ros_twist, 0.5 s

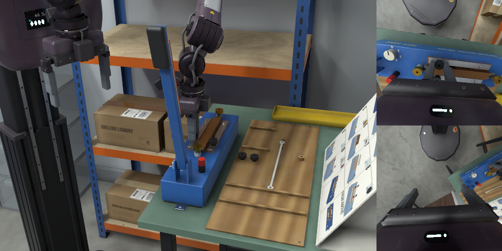R 268 -32 325, 0 0 -100, 0 100 0, 110. L 259 292 93, 0 0 -100, -51 86 0, 22. Base. Camera 1037 -448 676, -65 60 -46, 69 72 -3

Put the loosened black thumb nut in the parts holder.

right_twist: {linear: {x: 0.000, y: 0.000, z: 0.000}, angular: {x: 0.00, y: 0.00, z: 0.00}}
right_gripper: {position: 0.110}
left_twist: {linear: {x: 0.034, y: 0.018, z: 0.052}, angular: {x: -0.01, y: 0.00, z: -0.93}}
left_gripper: {position: 0.013}
cmd_vel: {linear: {x: 0.000, y: 0.000}, angular: {z: 0.000}}
